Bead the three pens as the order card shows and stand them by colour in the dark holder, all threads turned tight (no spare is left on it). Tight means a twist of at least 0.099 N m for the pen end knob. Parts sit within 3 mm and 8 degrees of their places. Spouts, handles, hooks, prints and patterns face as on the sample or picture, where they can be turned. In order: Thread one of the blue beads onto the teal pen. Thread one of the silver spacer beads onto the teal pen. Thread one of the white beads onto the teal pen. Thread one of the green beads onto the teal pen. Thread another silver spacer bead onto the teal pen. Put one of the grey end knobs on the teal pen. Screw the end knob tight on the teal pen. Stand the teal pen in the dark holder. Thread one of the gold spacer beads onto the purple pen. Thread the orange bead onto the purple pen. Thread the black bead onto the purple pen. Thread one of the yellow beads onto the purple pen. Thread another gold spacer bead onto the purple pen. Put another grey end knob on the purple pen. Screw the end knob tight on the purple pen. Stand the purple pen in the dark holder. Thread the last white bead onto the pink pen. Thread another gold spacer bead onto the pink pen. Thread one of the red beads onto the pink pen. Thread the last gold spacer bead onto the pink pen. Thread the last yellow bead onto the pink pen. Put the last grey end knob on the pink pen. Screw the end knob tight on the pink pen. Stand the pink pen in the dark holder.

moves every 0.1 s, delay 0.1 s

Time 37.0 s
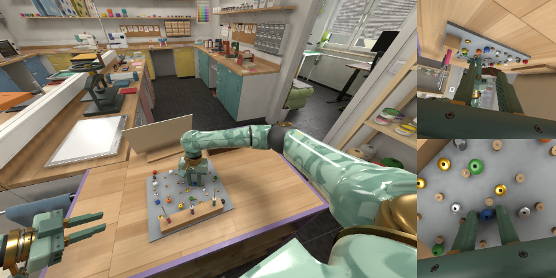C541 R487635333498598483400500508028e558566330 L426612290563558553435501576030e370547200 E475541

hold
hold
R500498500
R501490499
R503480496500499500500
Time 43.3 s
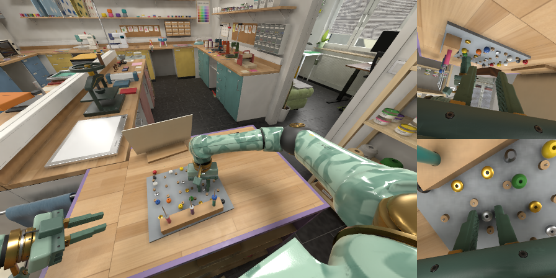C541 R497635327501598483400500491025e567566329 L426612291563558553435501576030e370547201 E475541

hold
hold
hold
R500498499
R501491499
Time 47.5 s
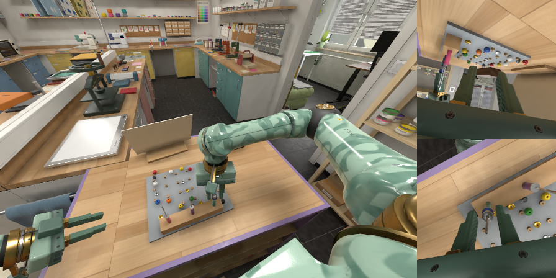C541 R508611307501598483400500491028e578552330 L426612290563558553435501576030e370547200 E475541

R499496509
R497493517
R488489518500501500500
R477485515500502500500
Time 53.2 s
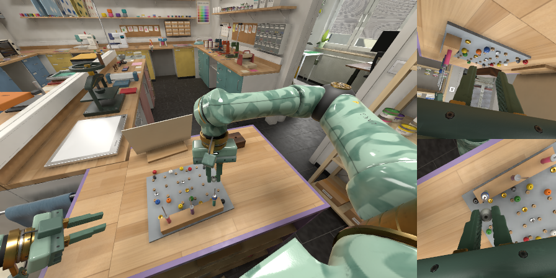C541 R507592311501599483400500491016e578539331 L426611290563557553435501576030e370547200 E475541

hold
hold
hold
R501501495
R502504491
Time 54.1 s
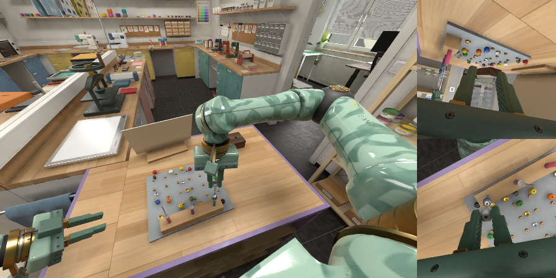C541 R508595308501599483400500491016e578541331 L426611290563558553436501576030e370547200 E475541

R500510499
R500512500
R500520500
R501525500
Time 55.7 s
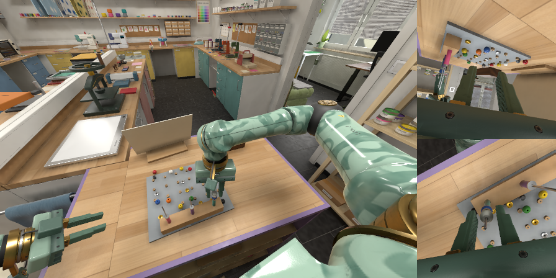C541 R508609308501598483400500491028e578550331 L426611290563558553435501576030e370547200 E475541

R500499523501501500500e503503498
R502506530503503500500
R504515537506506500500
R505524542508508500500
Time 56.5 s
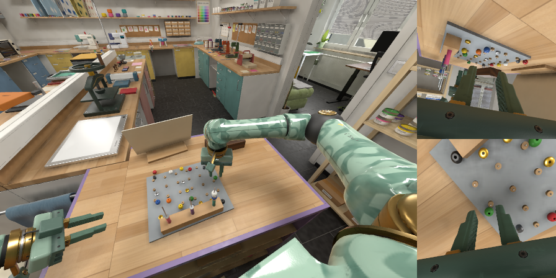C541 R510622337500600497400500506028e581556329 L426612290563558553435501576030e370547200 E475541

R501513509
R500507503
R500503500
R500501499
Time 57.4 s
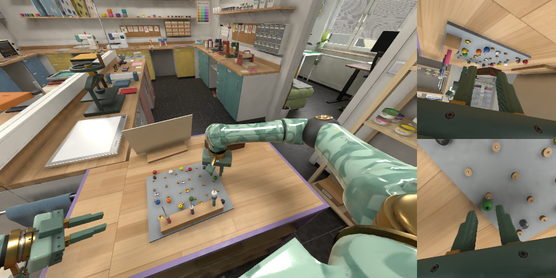C541 R510628341500600500400500508028e581560328 L426612291563558553435501576030e370547201 E475541

R500515499
R501510500
R500504500
hold
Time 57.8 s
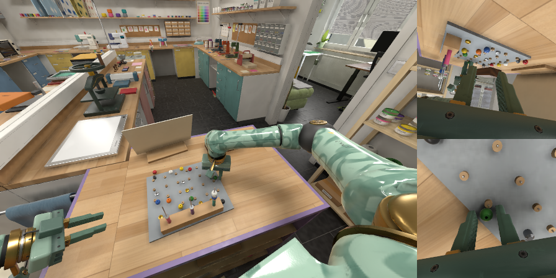C541 R510635341500600500400500508028e579563328 L426612291563558553436501576030e370547201 E475541

R500500499500500500472
hold
hold
R500500500
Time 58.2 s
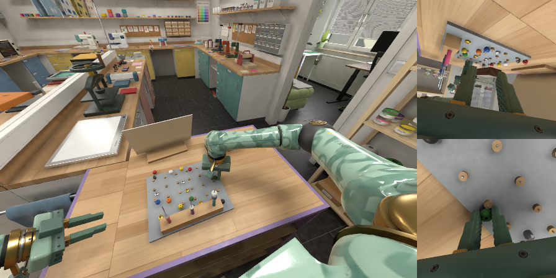C541 R510635341500600500400500508016e579563328 L426612291563558553436501576030e370547201 E475541

R500499500
R500492499
R500483497500498500500
R499477490500492500500
R498474483500485500500
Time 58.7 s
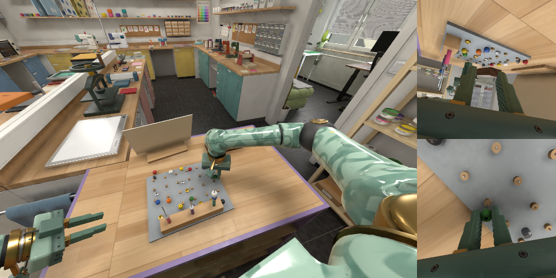C541 R510632341500600500400500507016e580561328 L426612290563558552436501576030e370547200 E475541

R497468476500479500500
R496463471500475500500
R496460468500472500500
R496460467499471499500
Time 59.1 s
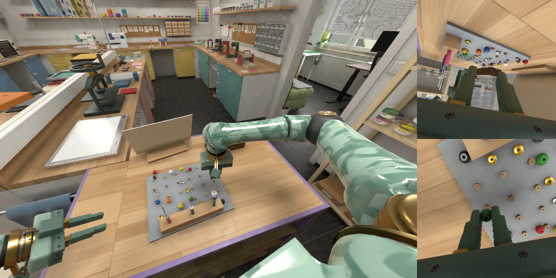C541 R509618331499600501402499478016e581555329 L426612291563557553436501576030e370547200 E475541

R496460468499472499500
R495461469499473500500
R496465472500476500500
R497471476500480499500
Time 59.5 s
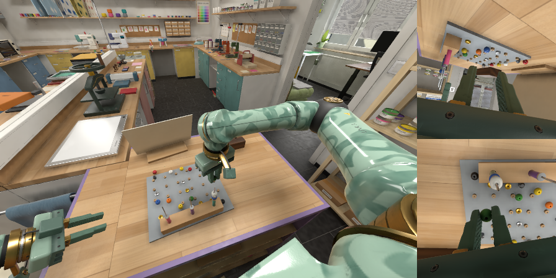C541 R507601318499600500420500440016e579546331 L426612291563557553436501576030e370547201 E475541

R498481483499486499500
R498491490499491500500
R499498496
R500501499
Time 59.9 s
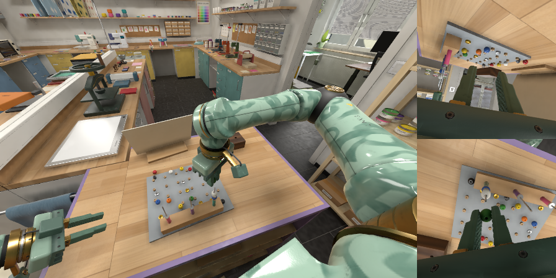C541 R506593310500600500435500424016e575541332 L426612291563557553436501576030e370547201 E475541

R500502499
hold
hold
hold
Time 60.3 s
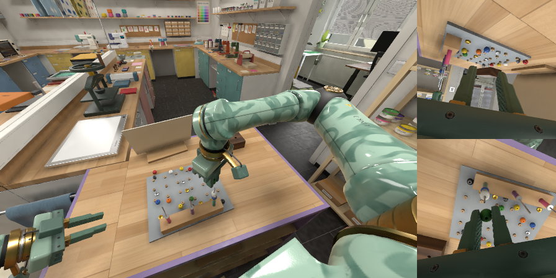C541 R506593310500600500436500423016e575541332 L426612291563558553436501576030e370547201 E475541

R504503498
R506506497
R505509498
R502510499e500511499
R501510499
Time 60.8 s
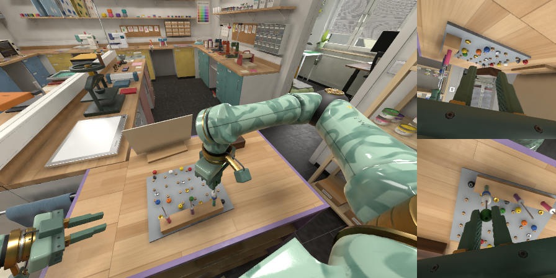C541 R508596309500600500436500423016e577543332 L426612291563558553436501576030e370547201 E475541

R500509500
R500513499
R500517498
R501515498
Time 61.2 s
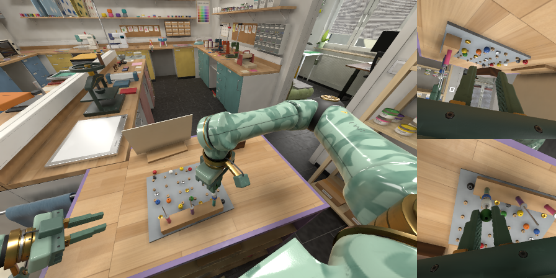C541 R508601309500600500436500423016e577547332 L426612290563558553435501576030e370547201 E475541

R501510499
R501505499
hold
hold
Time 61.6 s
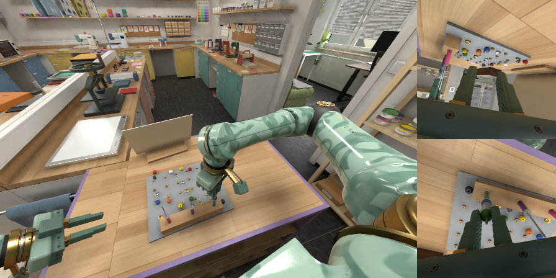C541 R508605308500600500436500423016e577551331 L426612291563558553435501576030e370547201 E475541

hold
R500500500500500500510
R500500500500500500509
hold
hold
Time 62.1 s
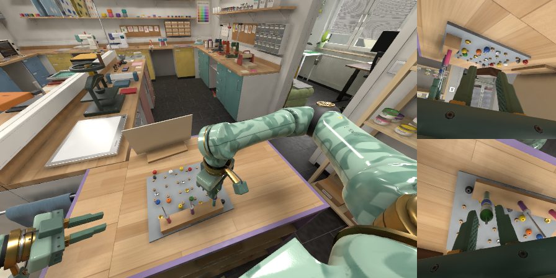C541 R508605308500600500436500423026e577551331 L426612290563558553435501576030e370547200 E475541

R496498503
R490496508
R484497513501497500500
R481502516501491501500
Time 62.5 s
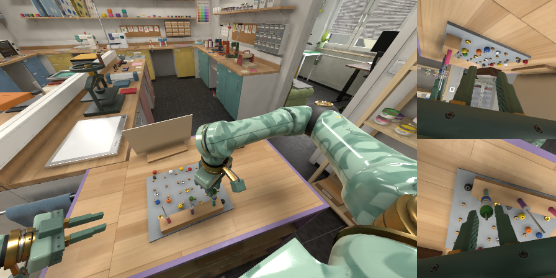C541 R506605310500600500436500423025e575550332 L426612291563558553435501576030e370547201 E475541

R478509519502484503500
R475515522502477504500
R472519525502473505500e486529496
R470522526502471505500e485531495
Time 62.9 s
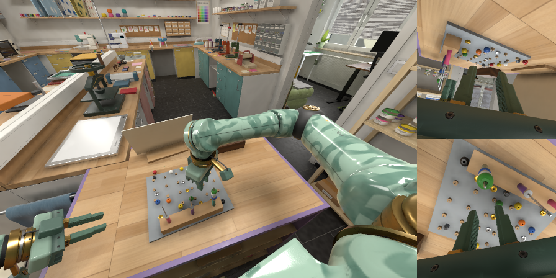C541 R496608318496600501454499411025e569555332 L426612290563558553435501576030e370547201 E475541

R470523525502470506500e484530493
R470522524502470506500e483527493
R472520523501472506500e482523493
R475518521501475505500
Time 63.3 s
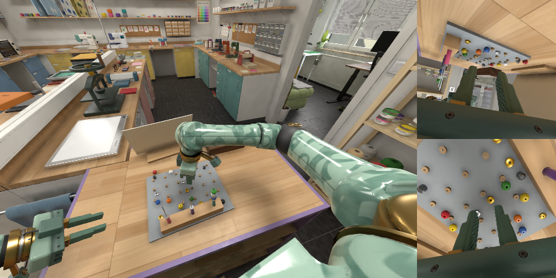C541 R483617329489599499497499400025e562567329 L426612290563558553435501576030e370547200 E475541

R481516515501481504500
R489514508500489503500
R496511504500495502500
R499507501
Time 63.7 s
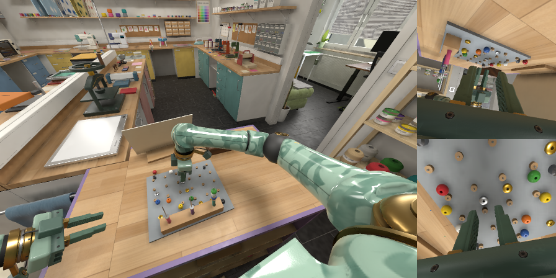C541 R475625336484599495525499403025e555573327 L426612290563558553435501576030e370547200 E475541

R500503500
hold
hold
R499507499
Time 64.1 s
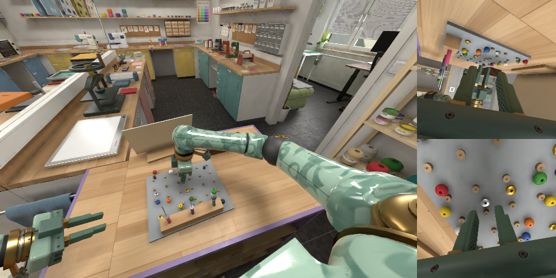C541 R474627336483598495526500404025e555575326 L426612290563558553435501576030e370547200 E475541

R498514499
R499517499
R500515499
R501510499
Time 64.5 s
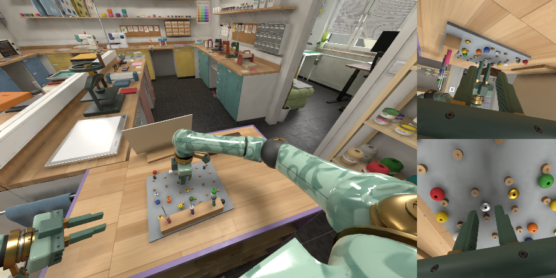C541 R474631336483598495526500404025e554577325 L426612290563558553435501576030e370547200 E475541

R500504500
hold
R500500500500500500475
hold
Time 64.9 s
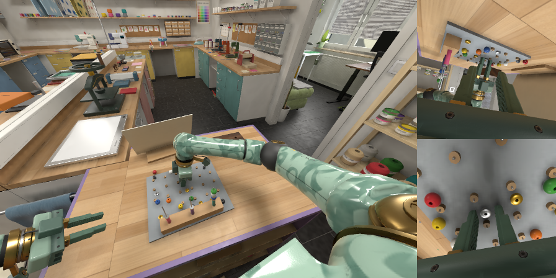C541 R474634336483598495526500404025e554579324 L426612290563558553435501576030e370547200 E475541

hold
hold
R501498499
R501491499
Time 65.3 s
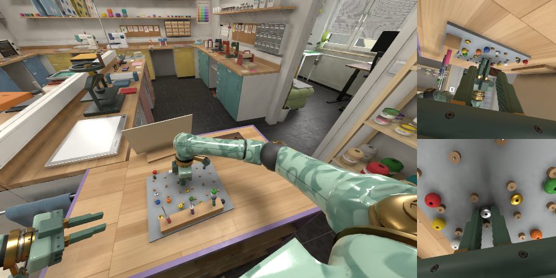C541 R474634336483598495526500404015e554579324 L426612290563558553435501576030e370547200 E475541

R503483497500498500500
R510476490500491500500
R518473484500484500500
R525469478500479500500
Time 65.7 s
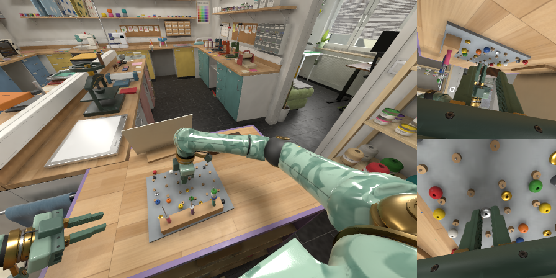C541 R477627333483598494535500406015e557576326 L426612290563557553436501576030e370547200 E475541

R529464474500475500500
R530463472499473500500
R531462472499473499500
R531462472500473499500
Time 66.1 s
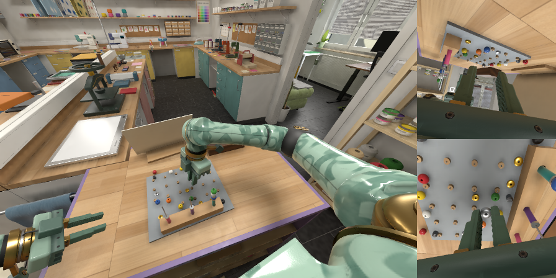C541 R489612322486598489566501425015e567568329 L426612290563557553436501576030e370547200 E475541

R530462473499473499500
R528465475499475499500
R525470478499478499500
R519479483499484500500e509490499
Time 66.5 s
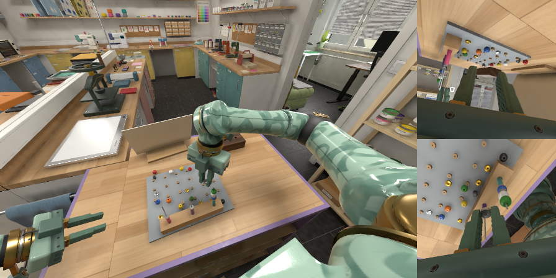C541 R502597311492599485589500454015e576558330 L426612290563557553436501576030e370547200 E475541

R512488490499490500500
R506497495
R502501498
hold
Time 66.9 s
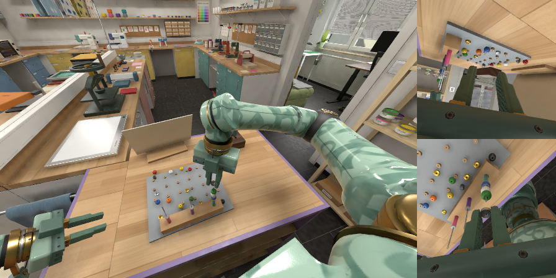C541 R506593307494598483594500466015e579555330 L426612291563558553435501576030e370547201 E475541

hold
hold
R501505500
R502510501
R502511501
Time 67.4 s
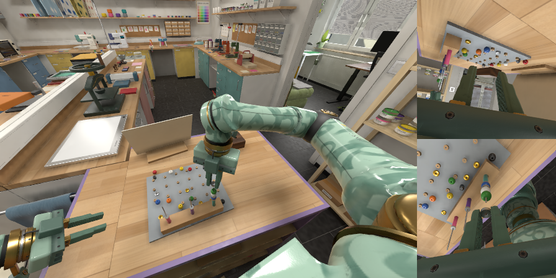C541 R506594307494598483594500466015e579556330 L426612291563558553436501576030e370547201 E475541

R501510500501500500500
R501509499
R501509499
R502508499
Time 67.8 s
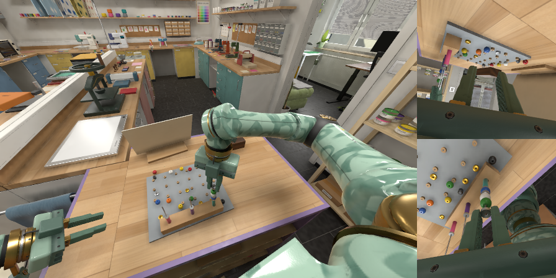C541 R507599308494598484594500466015e580559329 L426612290563558553435501576030e370547201 E475541

R503507499
R502504499
hold
hold
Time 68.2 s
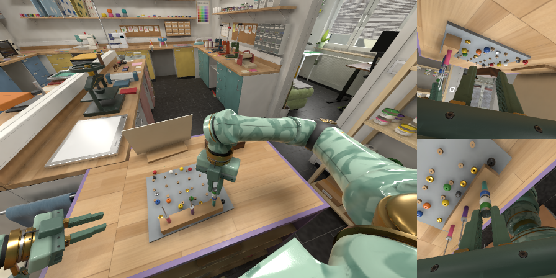C541 R507601307494598484594500466015e581561328 L426612291563558553435501576030e370547201 E475541

R500501500500500500510
R500501500500500500508
hold
R500499499
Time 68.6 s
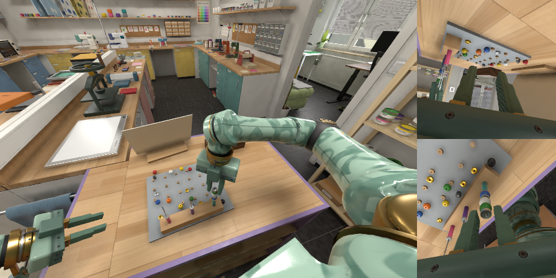C541 R507602307494598484594500466023e581562328 L426612290563558553435501576030e370547200 E475541

R502498503
R505495511
R505497520500498500500
R501504527501497499500
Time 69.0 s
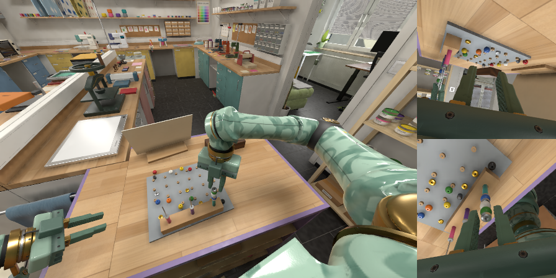C541 R508601311494598484594500466023e582561327 L426612291563557553436501576030e370547201 E475541

R496512532503494499500
R492519538505492499500
R489524541505490499500
R488526543506490499500e480521499
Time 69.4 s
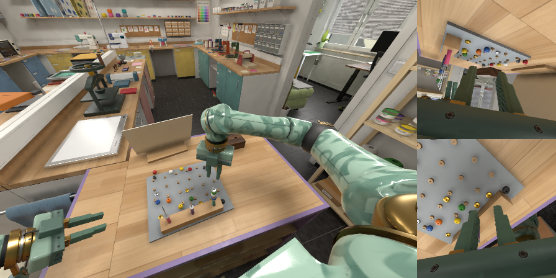C541 R506607326497599487597500476023e580563327 L426612291563558553435501576030e370547201 E475541

R488525542506490499500e479522498
R488525542506489499500
R489524540506490499500
R490523538506491500500
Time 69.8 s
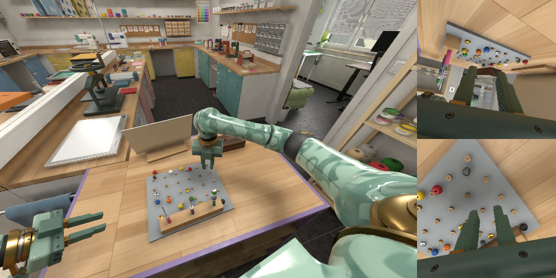C541 R501617344500600494600499491023e571571327 L426612290563558553435501576030e370547200 E475541

R492520529505493500500
R495517517503496500500
R497512507502498501500
R499507502
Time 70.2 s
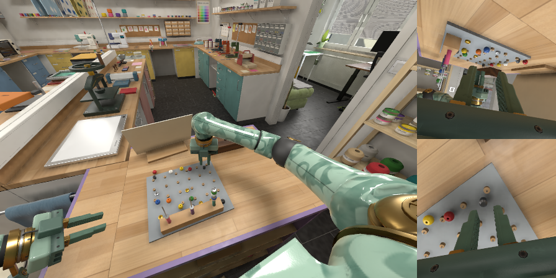C541 R498625355501600498600499500023e563576325 L426612290563558553435501576030e370547200 E475541

hold
hold
hold
R499507500
R498515500
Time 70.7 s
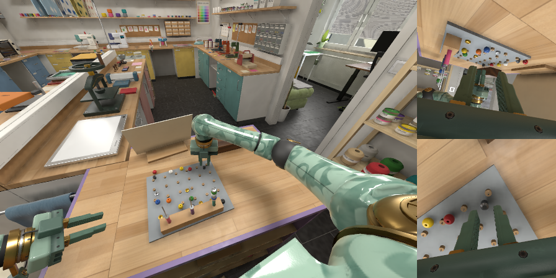C541 R497627355500600499600500500023e563578325 L426612290563558553435501576030e370547200 E475541

R498517500
R499514500
R500510500
R500505500
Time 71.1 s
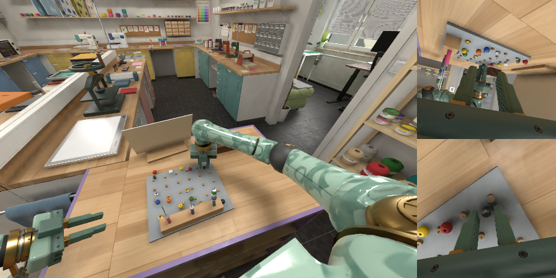C541 R497633355500600499600500500023e562581323 L426612290563558553435501576030e370547200 E475541

hold
R500500499500500500477
hold
hold
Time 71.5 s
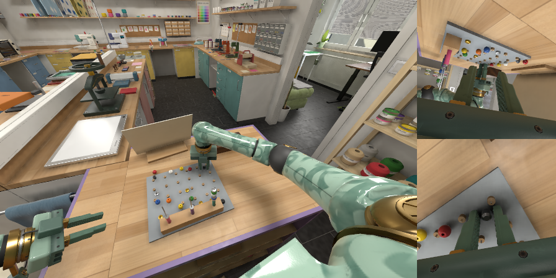C541 R497635355500600499600500500013e562581323 L426612290563558553435501576030e370547200 E475541

hold
R501498500
R501491499500499500500
R501483497500497500500
R502479491500492500500
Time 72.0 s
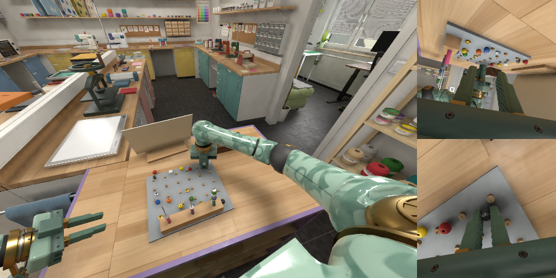C541 R497632355500600500600500501013e562581323 L426612290563558553436501576030e370547200 E475541

R503478484500485500500
R505473477500477500500
R506468473500473500500
R506467470499471499500
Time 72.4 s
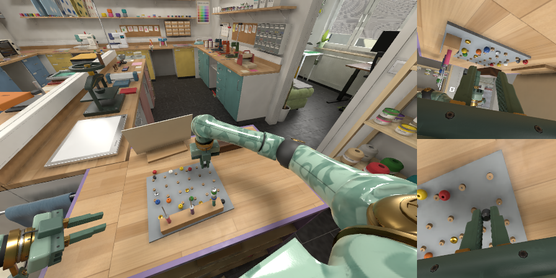C541 R498621347500600501596500527013e567577325 L426612290563557552436501576030e370547200 E475541

R506466469499470499500
R506466469499470500500
R507466470499470500500e506484505
R507466469499470500500
